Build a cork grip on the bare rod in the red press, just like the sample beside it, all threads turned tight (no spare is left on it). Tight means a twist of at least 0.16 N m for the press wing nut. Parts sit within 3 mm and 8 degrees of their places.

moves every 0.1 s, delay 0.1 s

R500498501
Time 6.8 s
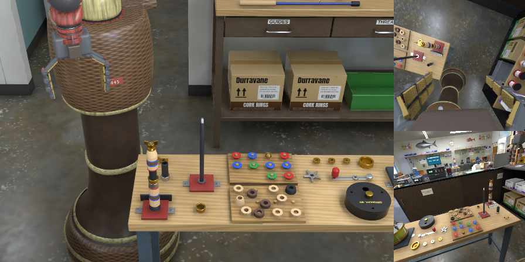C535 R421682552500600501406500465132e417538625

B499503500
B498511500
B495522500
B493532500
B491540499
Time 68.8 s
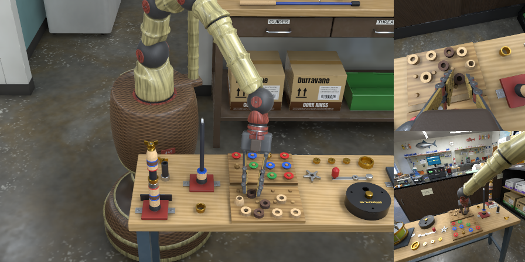C535 R544773557493590456401500516030e496651655

hold
hold
hold
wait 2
R497490501
R496479502
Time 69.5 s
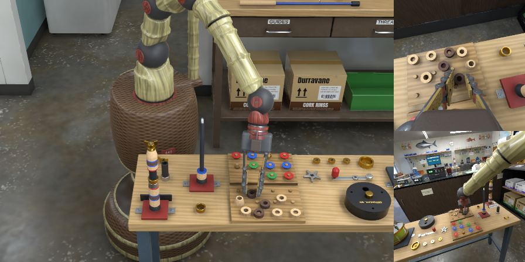C535 R544773557493590456401500516030e496650655

R493466503500498499500
R490459505500496500500
R486453506500494500500
R483450507500492500500
R480449508501490500500
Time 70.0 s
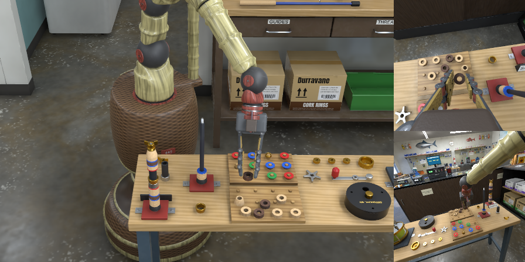C535 R539751560498589455400501507030e486638665

R479449508500489501500
R479449508500489501500
R479450509500489500500
R478450509501489500500
R476451510501489501500
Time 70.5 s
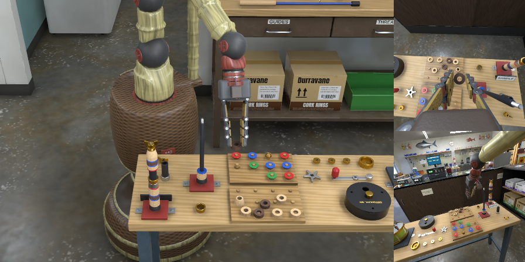C535 R528724564507590456401501486030e472628680

R473452510500489501500
R471456511500489500500
R469465513500491500500
R468476513500493501500
R472491511500495501500
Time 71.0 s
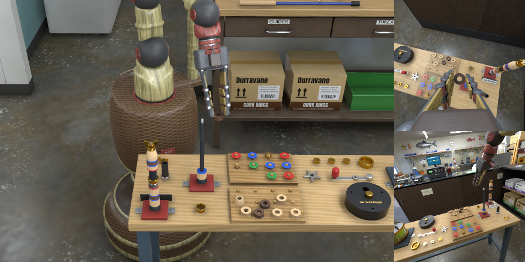C535 R513704570515589457405500468030e461623694

R478501509501497501500
R484506506
R489507504
R493505503500500500500
R495502502
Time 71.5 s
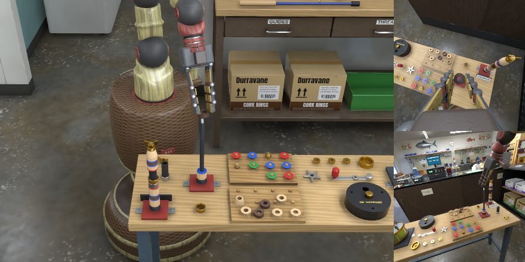C535 R505707573515590459406500465030e459623698

R497500501
hold
hold
hold
R498504502
R498509503
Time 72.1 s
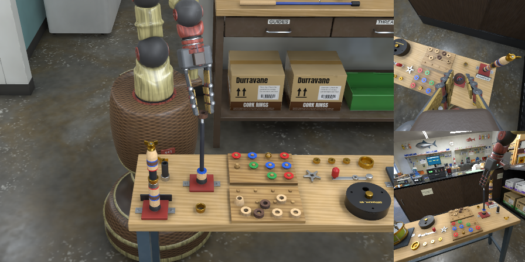C535 R505708573515590459406500465030e459623698

R498512502
R499512501
R499512501
R499510501
R499510500
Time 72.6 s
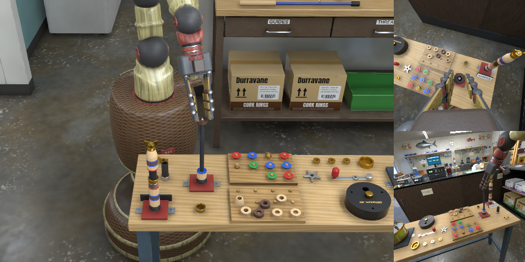C535 R504715573515590459406500465030e459623697

R499514501
R499521501
R499525500
R499529500
R499530500
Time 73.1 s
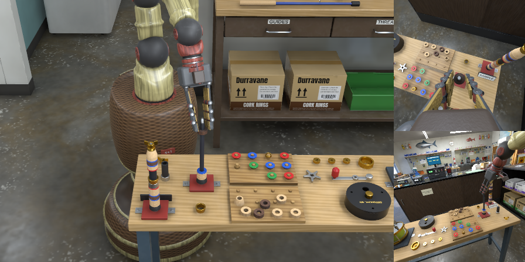C535 R504726573515590459406500465030e461625693

R499533501
R499533501
R499532501
R499531501
R499531501
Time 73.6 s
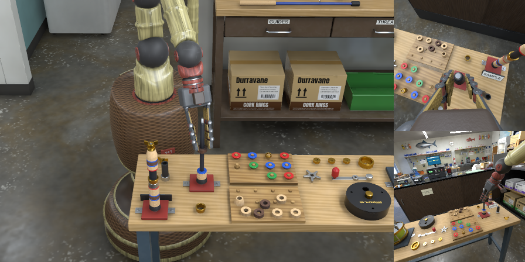C535 R505744573515590459406500465030e463628685

R499530501
R499526501
R499520500
R499514501
R499509501
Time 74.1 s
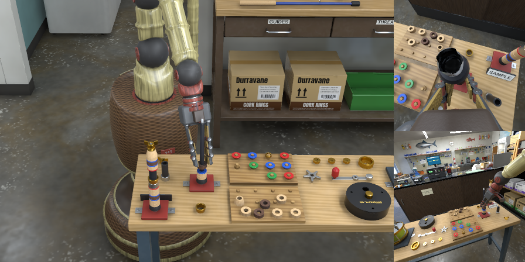C535 R505759573515590459406500465030e466631678

R499504501
hold
hold
hold
R499499500500500500514
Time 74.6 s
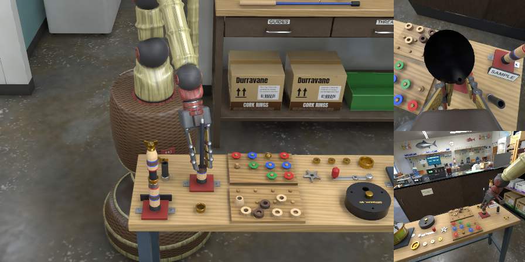C535 R505761573515590459406500465030e466632678

hold
hold
hold
hold
hold
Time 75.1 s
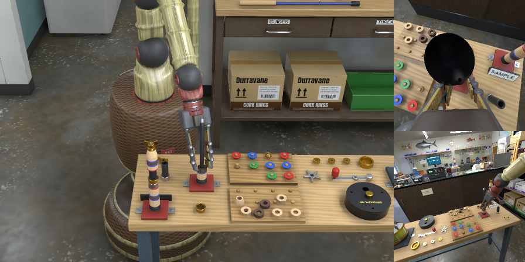C535 R505761573515590459406500465041e466632677

R498498502
R496497509
R495497517
R497497528500499500500
R501497535
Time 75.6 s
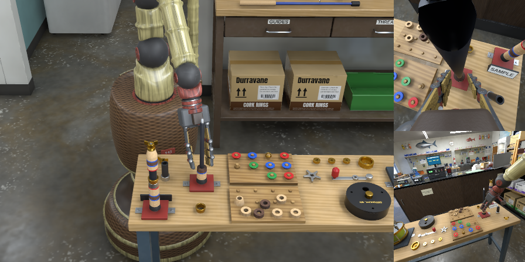C535 R503761578515590459406500465044e464630683

R511499534500497500500
R523502529500494500500
R536505522501491500500
R545505518501489499500
R550506516500487499500
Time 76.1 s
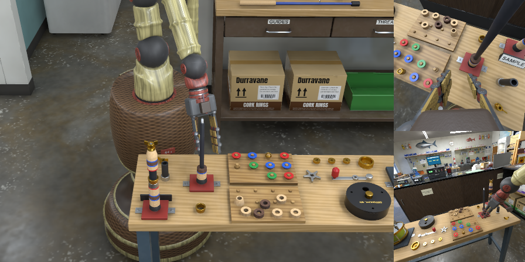C535 R515762594519590460410499456044e466630689

R551506516500487499500
R548505516500488499500
R543504514500489499500
R534504512501492499500
R526503509501495499500
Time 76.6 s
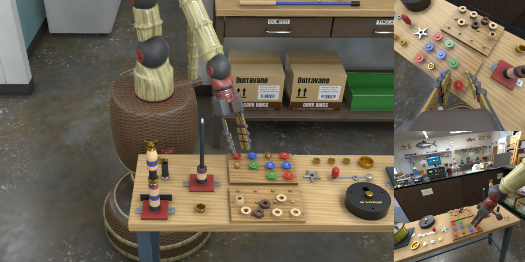C535 R540766602527590465422499438044e474632685

R518501506500496499500
R512500505
R508499504
R505499502500499500500
R502499501
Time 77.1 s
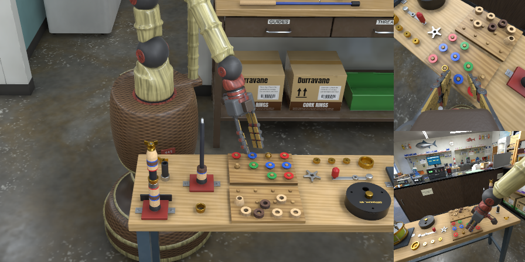C535 R548767605529590466425500434044e477633684

hold
hold
R498503500
R499509500
R499512500
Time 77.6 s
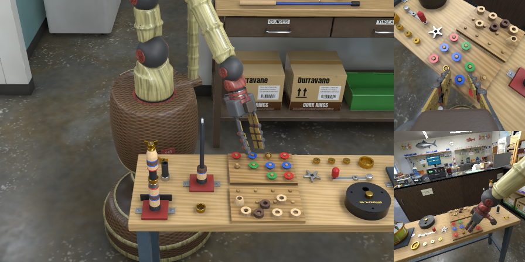C535 R548770605529590467425499434044e478634682

R500511500
R499507500
R498503501
R498500501
hold
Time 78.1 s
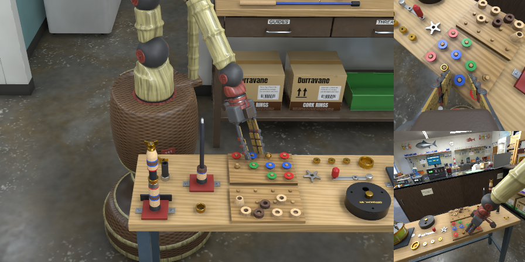C535 R548774604529590466425499434044e479635681

hold
R499499500500500500479
hold
hold
hold
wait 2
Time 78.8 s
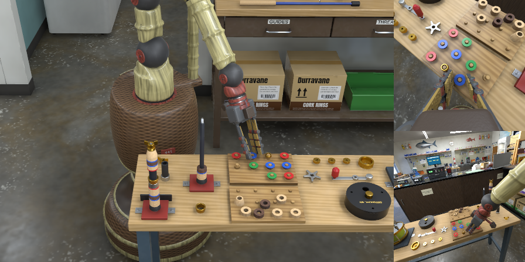C535 R549774604529590467425500434031e480635680

hold
hold
R499499501500500500492
hold
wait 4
R498490500
